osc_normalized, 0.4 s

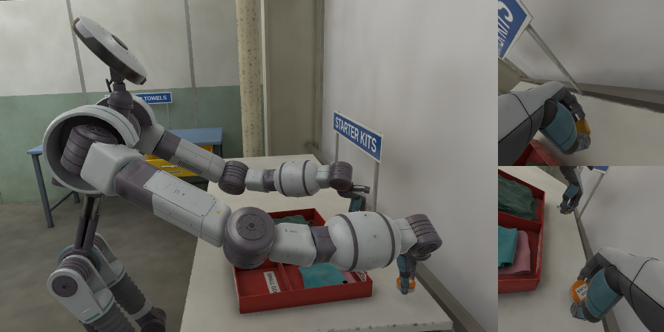R 924 -295 867, 0 1 -100, 54 84 0, 46, tips 21 24 153, 30 90 154, 6 90 154. L 926 85 891, 1 0 -100, -68 -73 0, 35, tips 21 -28 153, 29 -84 154, 5 -83 155. Base. Camera 371 -1162 1539, 10 95 -29, 99 -12 -4

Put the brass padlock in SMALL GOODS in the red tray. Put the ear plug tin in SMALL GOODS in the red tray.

[-0.223, 0.202, 0.193, -0.005, -0.006, -0.041, 0.47, 0.005, 0.007, -0.005, 0.000, 0.000, 0.000, 0.000, 0.000, 0.000, -0.218, -0.015, 0.129, 0.002, 0.011, -0.184, 0.67, 0.000, 0.000, 0.000, 0.000, 0.000, 0.000, 0.000, 0.000, 0.000, 0.000, 0.000, 0.000]
